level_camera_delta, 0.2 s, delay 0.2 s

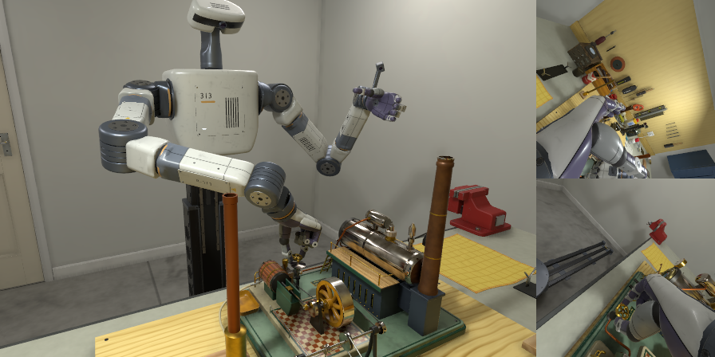R 66 381 727, 0 100 1, 77 -1 64, 13, tips 16 28 124, 15 65 125, 6 45 62, -10 43 56, -22 42 51. L 287 25 927, -60 -11 -79, -76 -24 61, 96, tips 15 12 123, 21 -106 124, 4 -106 125, -13 -107 122, -28 -104 102. Camera 462, 0 26 97, 100 0 0

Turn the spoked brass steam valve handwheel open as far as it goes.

R500500499499476500487t497508498i502490497m500500500r500500500l500500500 L500500500
